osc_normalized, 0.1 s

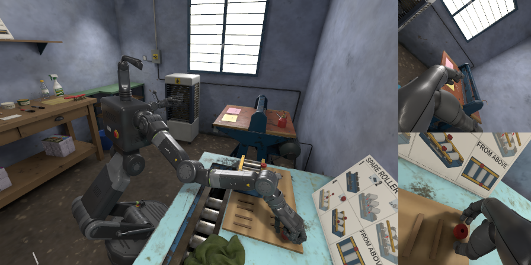R 143 -915 35, 0 0 -100, 17 -99 0, 42, tips 15 18 124, 24 75 126, 7 75 125, -10 40 66, -21 39 60. L 521 143 260, 65 -75 10, -76 -65 4, 96, tips 15 12 123, 21 -106 124, 4 -106 125, -13 -107 122, -28 -104 102. Base. Camera -423 -1007 651, 65 64 -42, 71 -71 3

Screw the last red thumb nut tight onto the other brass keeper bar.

[0.000, 0.000, 0.000, 0.000, 0.000, 0.000, 0.32, 0.000, 0.006, 0.000, 0.000, -0.012, 0.000, 0.000, -0.013, 0.000, 0.000, 0.000, 0.000, 0.000, 0.000, 0.000, 0.000, 0.000, 0.000, 0.000, 0.000, 0.000, -1.00, 0.000, 0.000, 0.000, 0.000, 0.000, 0.000, 0.000, 0.000, 0.000, 0.000, 0.000, 0.000, 0.000, 0.000, 0.000, 0.000, 0.000, 0.000]
